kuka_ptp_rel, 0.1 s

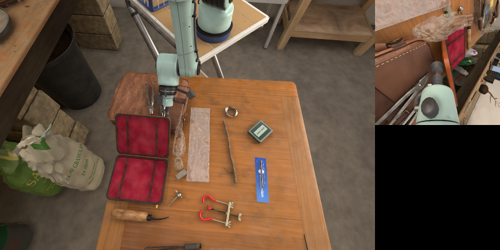R joints 68 40 10 137 -9 -39 83, 497 -506 105, 51 -49 -71, 49 -51 70, 40. Camera 811 -650 757, -34 26 -90, 62 78 0

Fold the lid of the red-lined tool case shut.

PTP_REL {A1 0.56, A2 0.08, A3 1.08, A4 -0.61, A5 0.67, A6 -2.35, A7 1.36}
